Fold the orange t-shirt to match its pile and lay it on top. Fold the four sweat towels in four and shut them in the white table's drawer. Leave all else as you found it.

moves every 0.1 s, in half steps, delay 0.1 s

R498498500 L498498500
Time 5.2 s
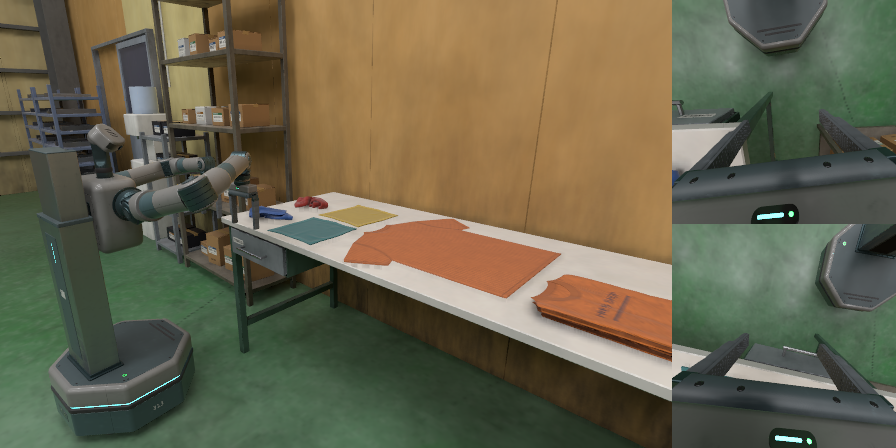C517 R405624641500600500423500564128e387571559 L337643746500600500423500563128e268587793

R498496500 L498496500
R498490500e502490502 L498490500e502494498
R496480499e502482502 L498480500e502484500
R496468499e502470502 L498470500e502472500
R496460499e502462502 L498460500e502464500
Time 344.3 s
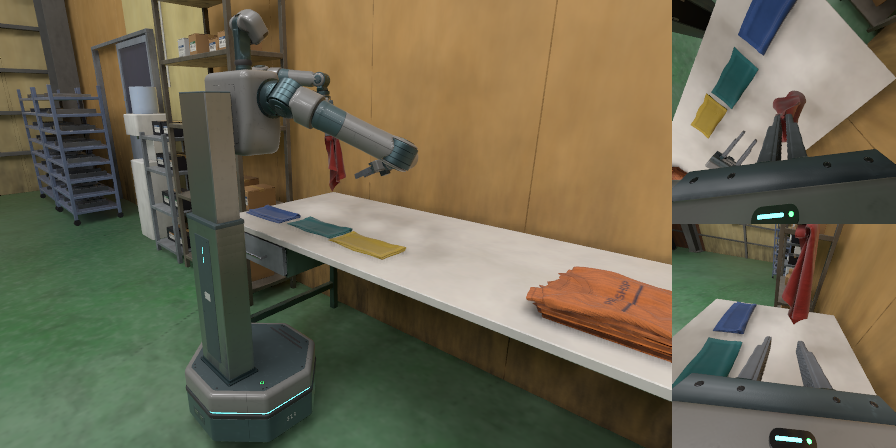C517 R527586712438542566573500569047e552544585 L490543755511599487497513599009e402470793

hold
hold
hold
hold
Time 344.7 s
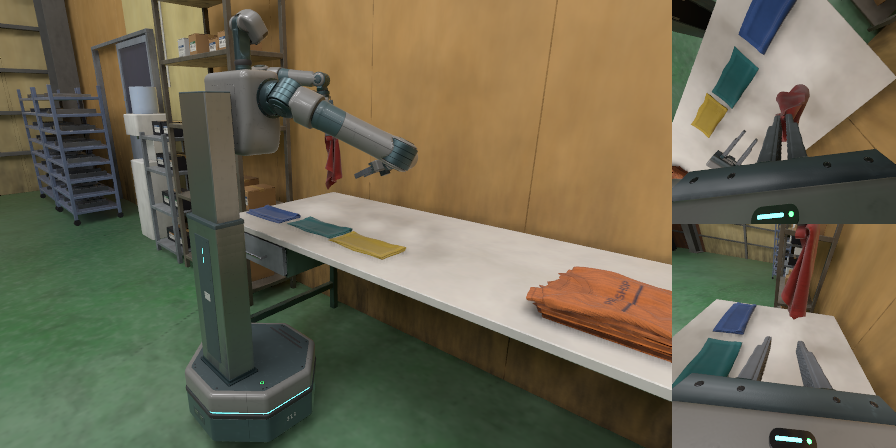C517 R527586712438542566573500569047e552544585 L490543755512599487497513599009e402470793

R496498502
L494498500
hold
hold
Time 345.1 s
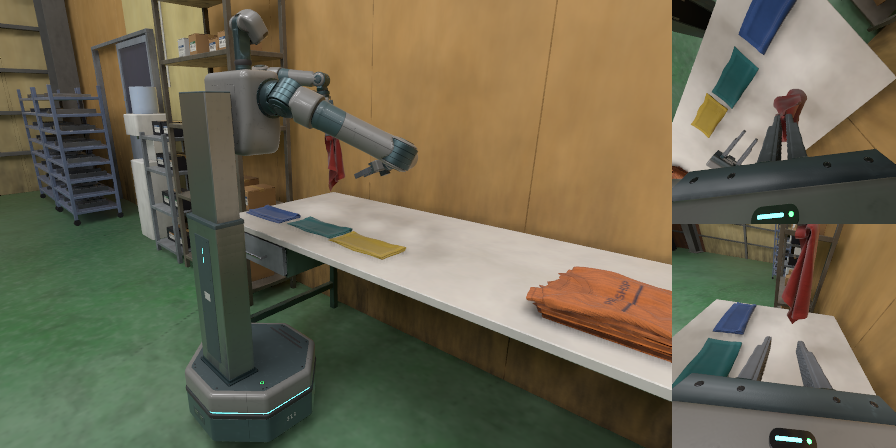C517 R527586713438542566573500569047e552544586 L490543755511599487497513599009e402470793

hold
hold
hold
hold
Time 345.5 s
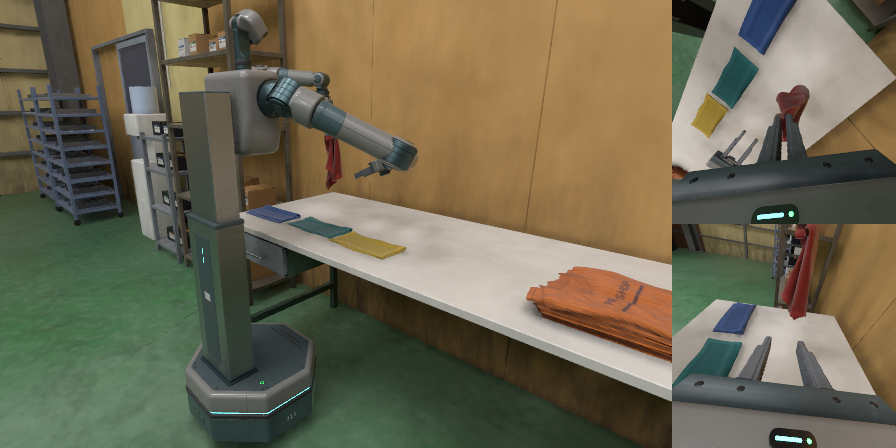C517 R527586713438542566573500569047e552544586 L489543756511599487497513599009e402470793

hold
hold
hold
hold
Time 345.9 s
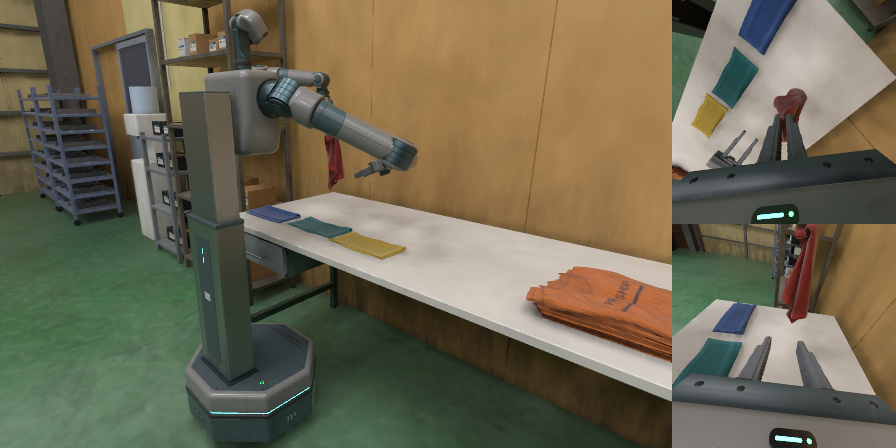C517 R527586713438542566573500569047e552544586 L489543756511599487497513599009e402470793

hold
hold
hold
hold
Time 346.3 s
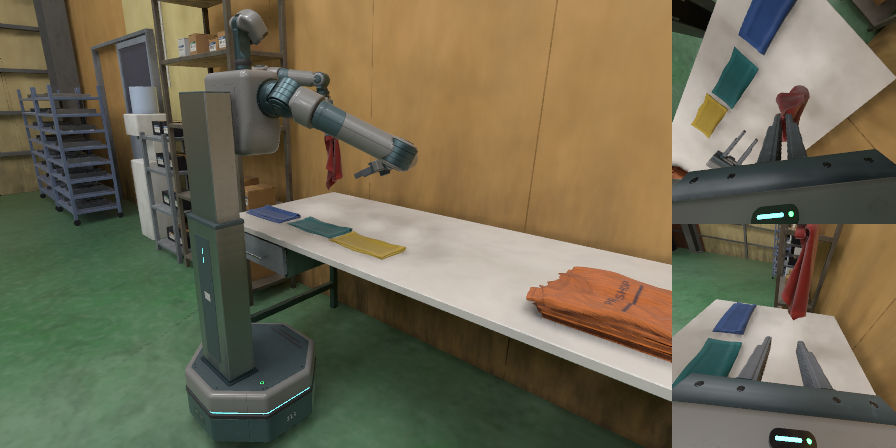C517 R527586713438542566573500569047e552544586 L489543756511599487497513599009e402470793

hold
hold
hold
hold
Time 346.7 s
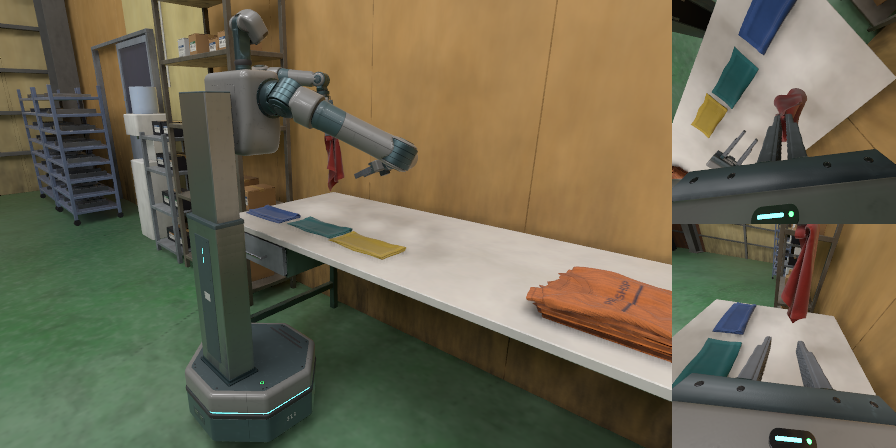C517 R527586713438542566573500569047e552544586 L489543756511599487497513599009e402470793

hold
hold
hold
hold
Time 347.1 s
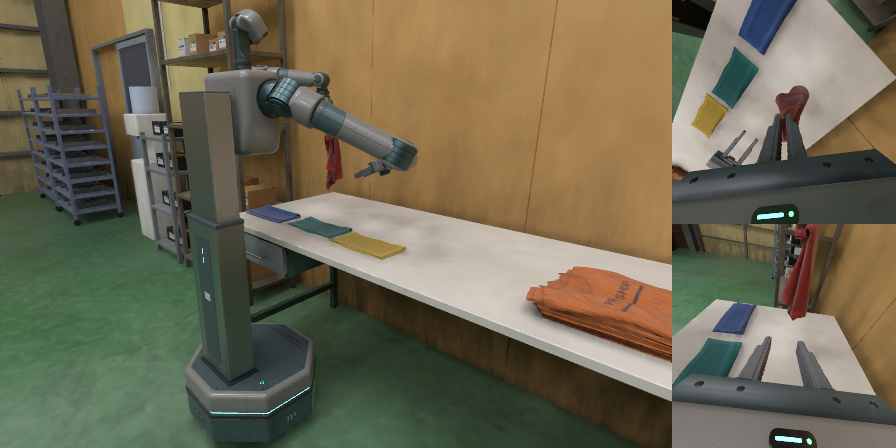C517 R527586713438542566573500569047e552544586 L489543756511599487497513599009e402470793

hold
hold
hold
hold
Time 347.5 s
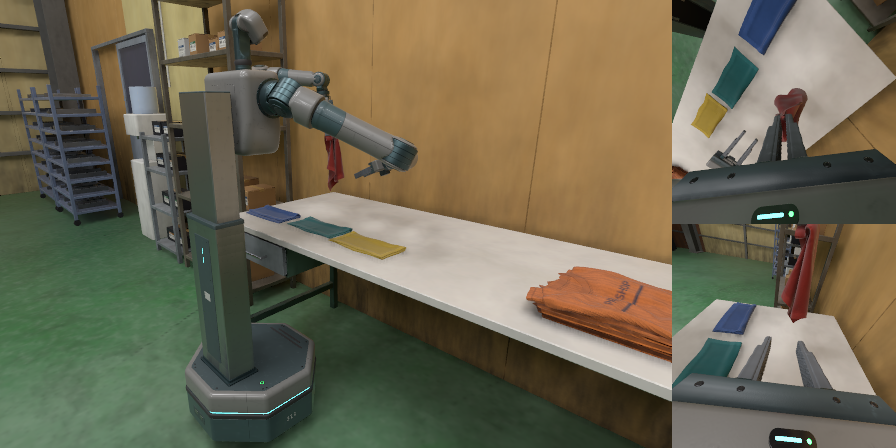C517 R527586713438542566573500569047e552544586 L489543756511599487497513599009e402470793

hold
hold
hold
hold
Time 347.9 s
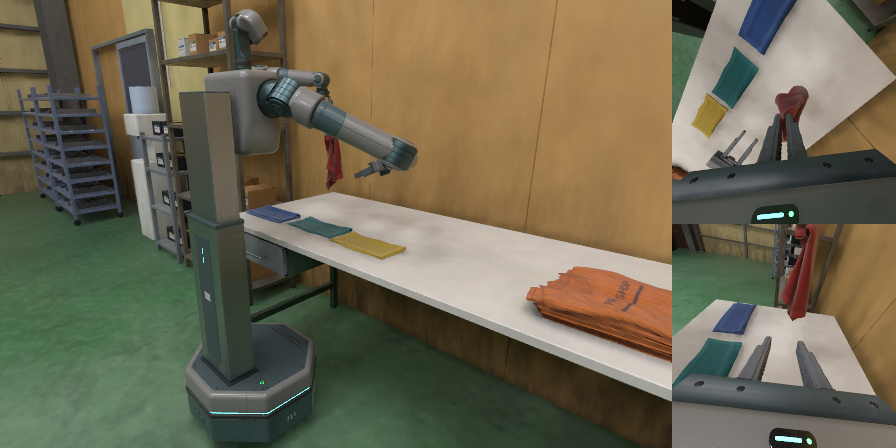C517 R527586713438542566573500569047e552544586 L489543756511599487497513599009e402470793

hold
hold
hold
hold
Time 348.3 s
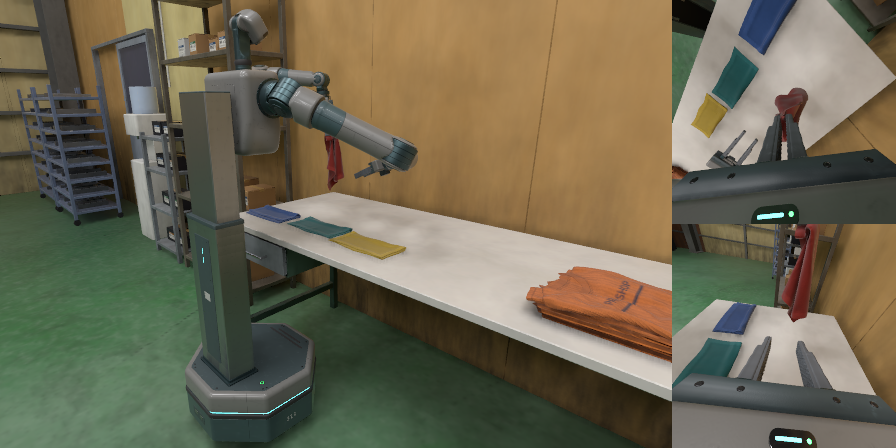C517 R527586713438542566573500569047e552544586 L489543756511599487497513599009e402470793

hold
hold
hold
hold
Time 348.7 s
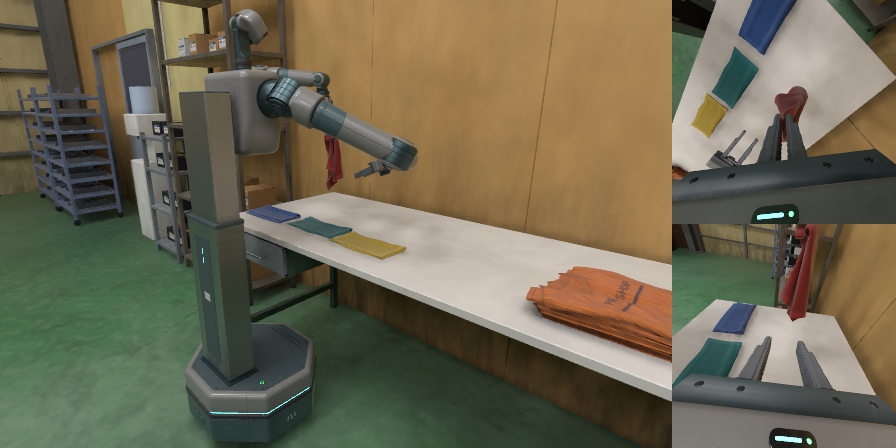C517 R527586713438542566573500569047e552544586 L489543756511599487497513599009e402470793

hold
hold
hold
hold
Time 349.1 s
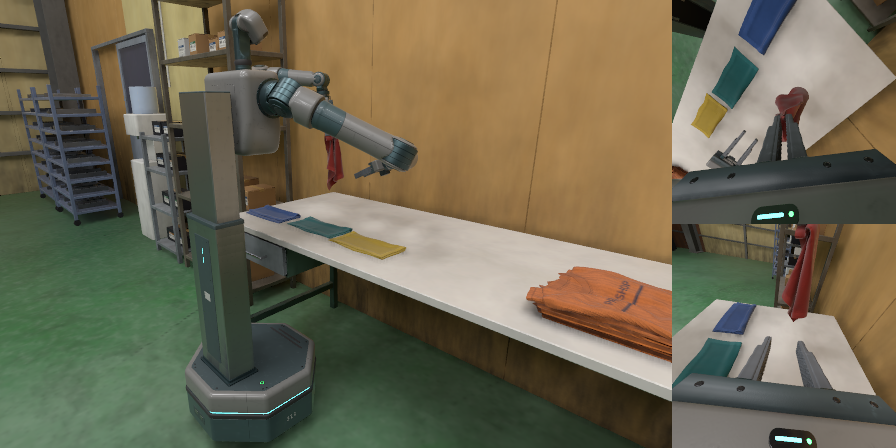C517 R527586713438542566573500569047e552544586 L489543756511599487497513599009e402470793

hold
hold
hold
hold
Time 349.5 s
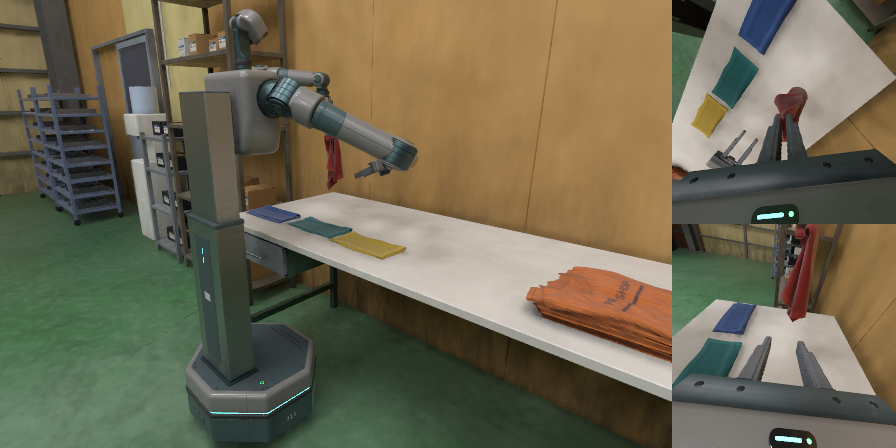C517 R527586713438542566573500569047e552544586 L489543756511599487497513599009e402470793

R494496500 L497498500501510499500
L497498500503520497500
R494494503 L497498500504530496500
R494494503501500501500 L499498499504534496500
R494492503 L499498499504538496500
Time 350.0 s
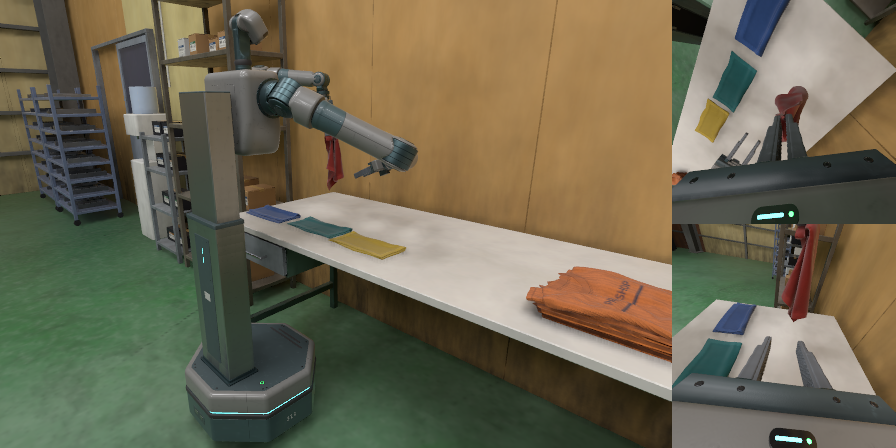C517 R527585713438542566573500569047e552544586 L489543756511599488506512599009e402470793

R494492503 L497500500504540496500
R494492503501500501500 L497500500505540494500
R494494503 L497498500505540494500
R493494502503500503500 L497496500505540494500e503504500
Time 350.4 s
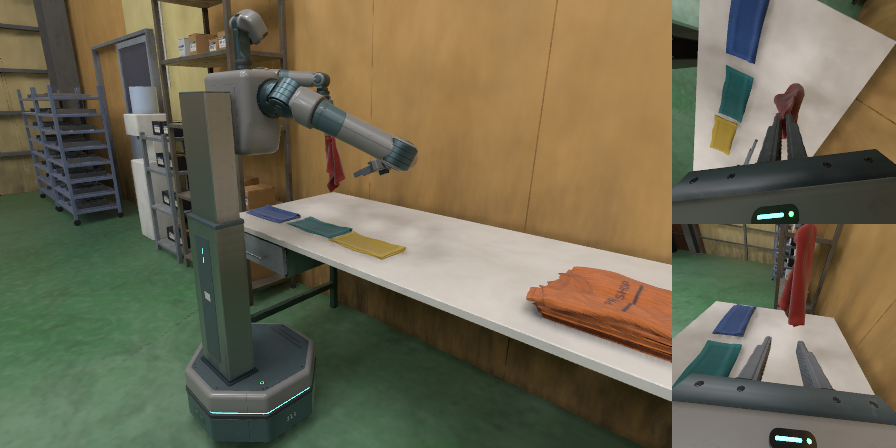C517 R526584714437541566573500569047e552545586 L490543756511599487529509595009e402472793

R493494502 L496498499504540496500
R494492503 L497498500504538496500
R494492503501500501500 L499498499504538493500
R494492503 L497498500504540493500
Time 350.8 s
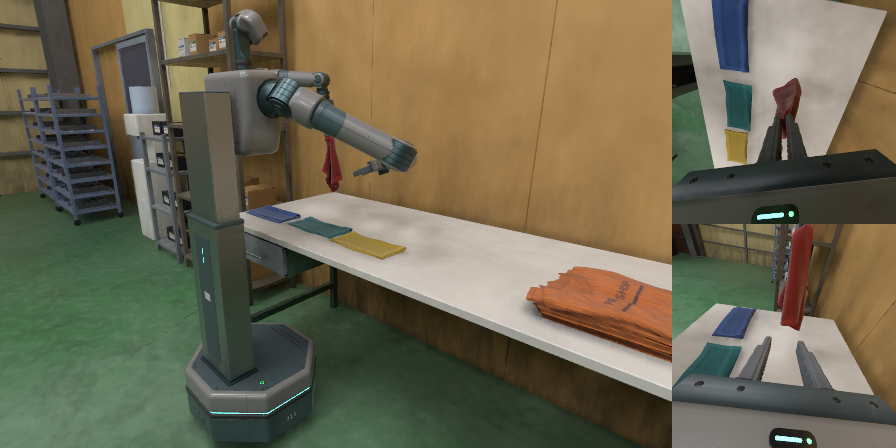C517 R526584714437539567573500569047e551545586 L490543756511599488553505585009e402474794

R494494503501502501500 L496500499505540494500
R494494503 L496498499504540496500
R493494502501500501500 L497498500504540496500
R493494502501500501500 L497498500505540494500e501506501
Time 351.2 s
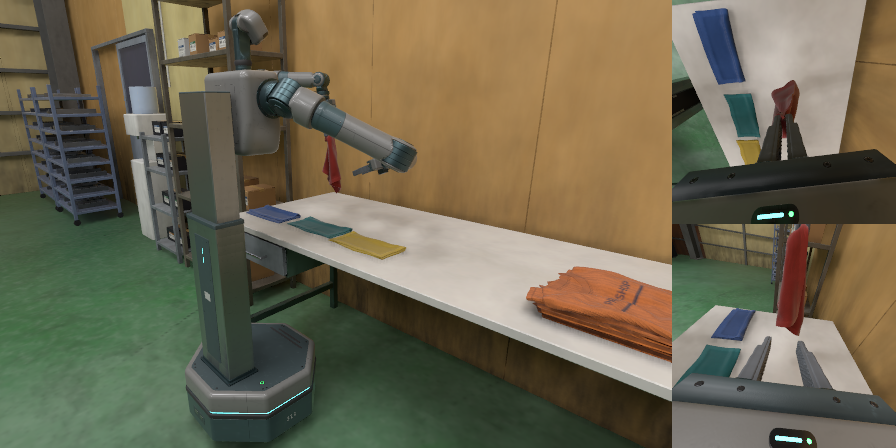C517 R525583715437538567573500568047e551546586 L489543756512599488569501572009e402475794

R494494503 L497498500505538494500
R494492503501500501500 L497498500505538494500
R494492503 L497498500504538496500
R494492503503500503500 L497498500504540496500
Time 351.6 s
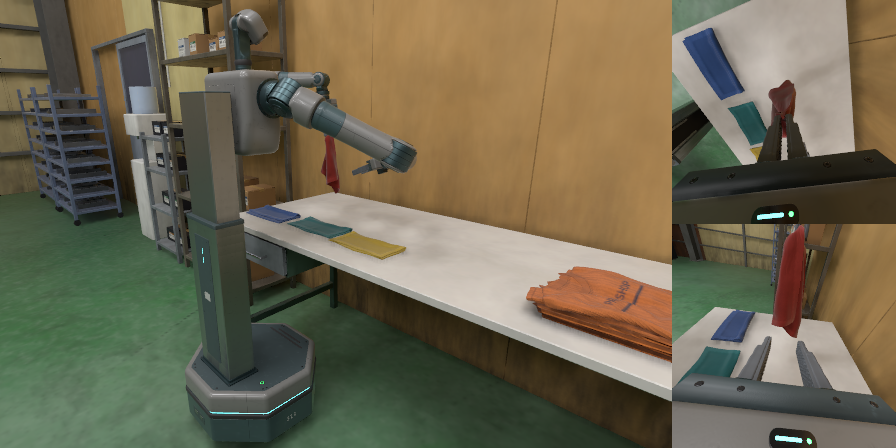C517 R525582715437537568573500568047e551546587 L489543756512599488584497554009e402476794

R494494503 L497498500505540494500
R494494503 L497498500505540494500
R494492503501500501500 L499498499504540493500e503506500
R493492502e503498508 L499498499503540494500
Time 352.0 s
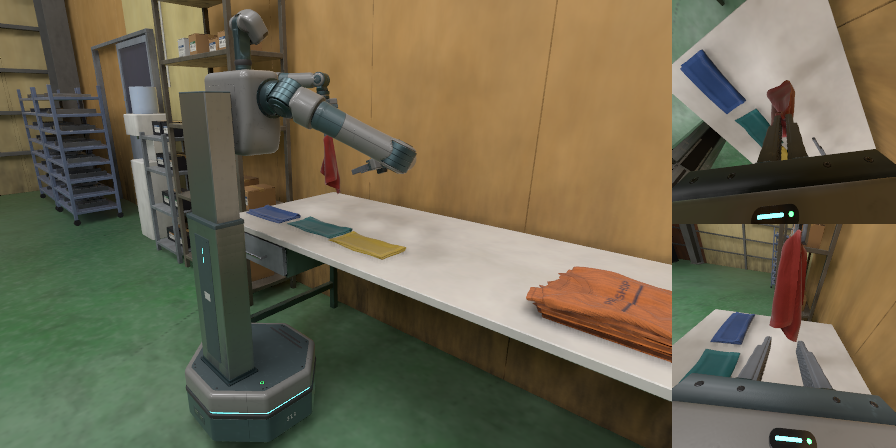C517 R524581716436536568573500568047e551546587 L489543756512599488595493530009e402478795

R493492502501500501500e502498507 L497498500504538496500
R494492503503500500500e502498507 L497498500505538494500
R494494503 L496498499505538494500
R494494503501500501500 L497498497505540494500
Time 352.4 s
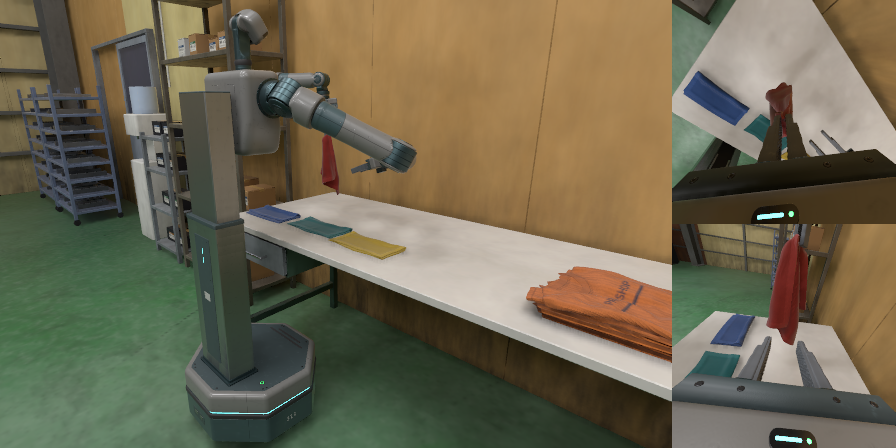C517 R523580716436535568573500568047e551546587 L490543756512599488599490510009e402478795

R494494503501500501500 L497498500504540496500
R494494503 L497498500504540496500
R494494503501500501500 L497498500504540496500
R494492503503500503500 L497498500505540494500
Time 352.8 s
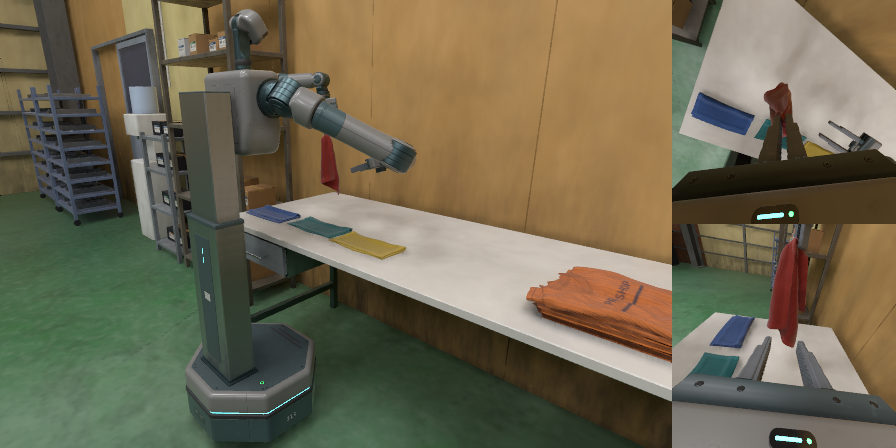C517 R523580717436534569573500568047e551546587 L490543756511599488598487486009e402479795

R494492503 L497498500505540494500
R493494502 L497498500504538493500
R494492503501500501500 L497498500503538494500e503504500
R494494503 L497498500504534496500
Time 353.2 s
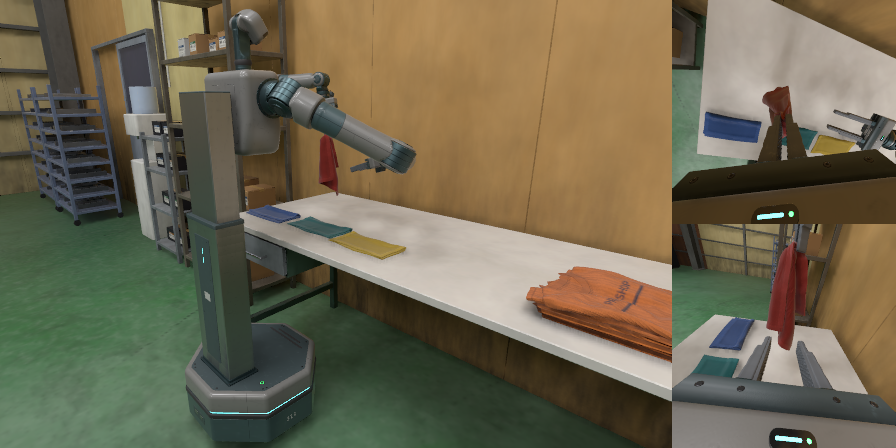C517 R522579718435532569573500568047e551547588 L490543756512599488592485463008e402481795

R494494503 L499498499504528496500
L497498497503518497500
hold
hold
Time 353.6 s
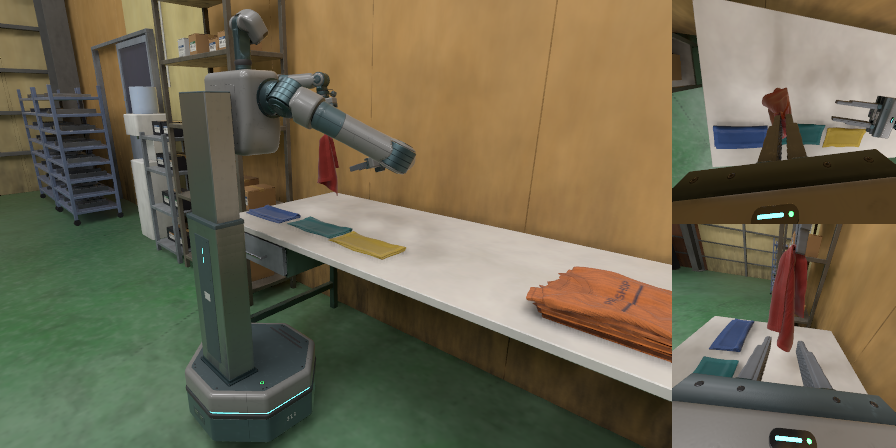C517 R522578718435532569573500568047e551547588 L490543756512599488583483447008e402481795

hold
hold
hold
hold
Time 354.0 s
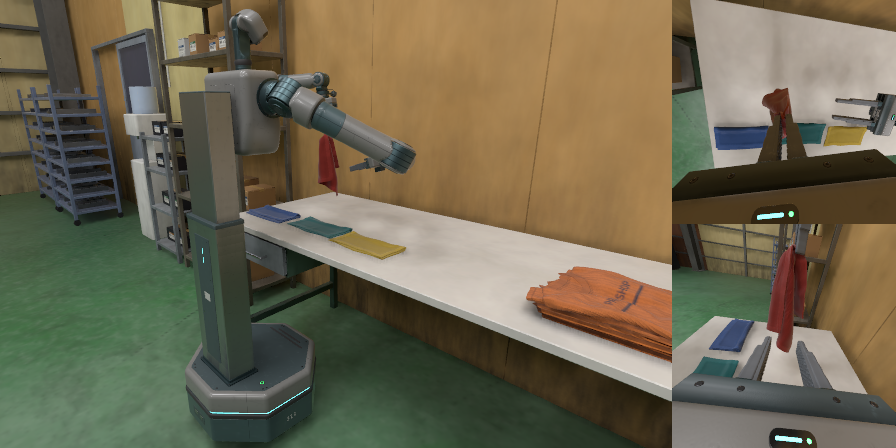C517 R522578718435532569573500568047e551547588 L489543756512599488583483446008e402481795

hold
hold
hold
hold
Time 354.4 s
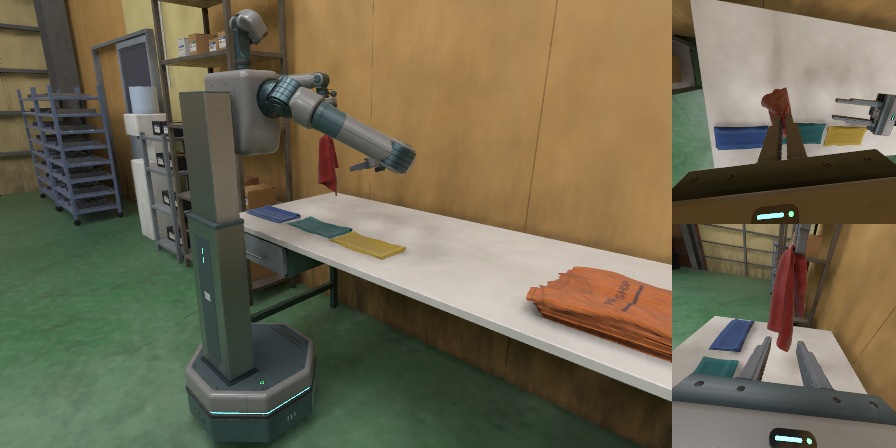C517 R522578718435532569573500568047e551547588 L489543756512599488583483446008e402481795

hold
hold
hold
hold
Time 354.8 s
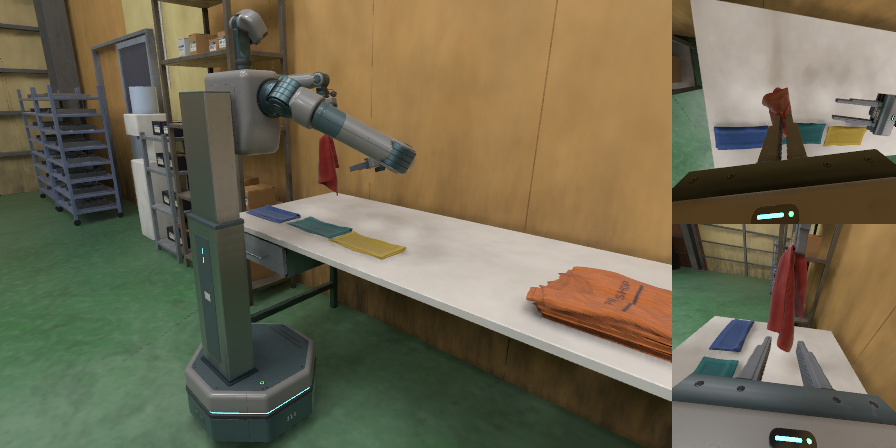C517 R522578718435532569573500568047e551547588 L489543756512599488583483446008e402481795

hold
hold
hold
hold
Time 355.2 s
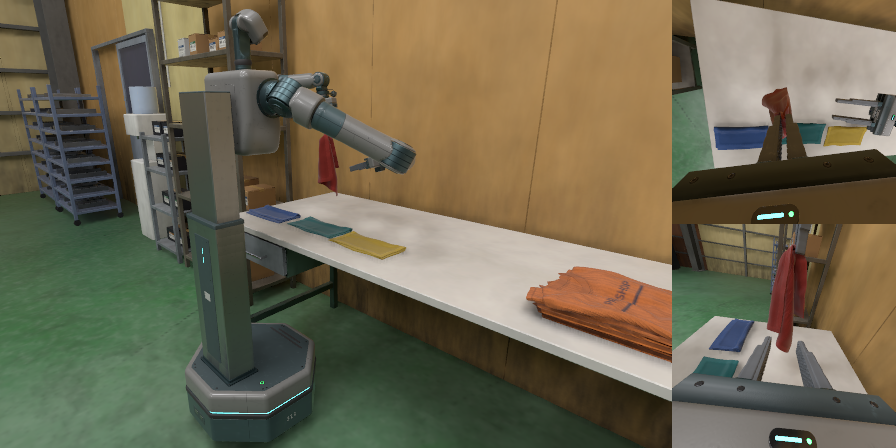C517 R522578718435532569573500568047e551547588 L489543756512599488583483446008e402481795

hold
hold
hold
hold
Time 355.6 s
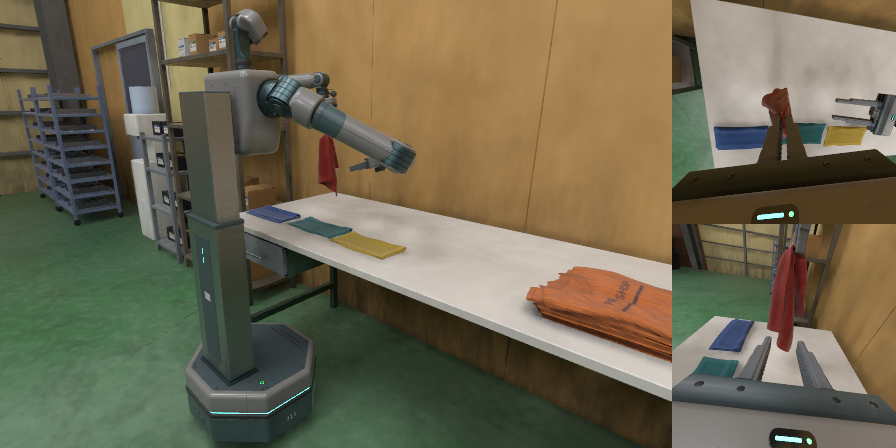C517 R522578718435532569573500568047e551547588 L489543756512599488583483446008e402481795

hold
hold
hold
hold
hold
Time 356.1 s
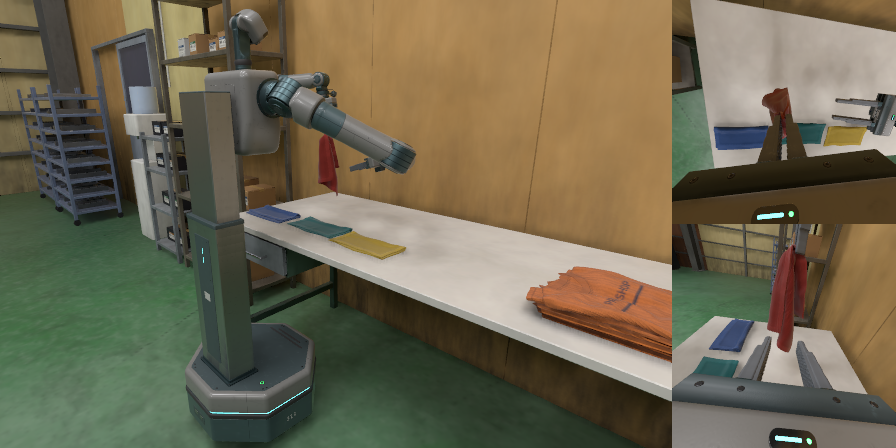C517 R522578718435532569573500568047e551547588 L489543756512599488583483446008e402481795

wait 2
R495496509 L497498500500506500500
R491496519 L497498500500510500500
R488494530 L497498500500516500500
R486496536501500501497 L497498500500520500500
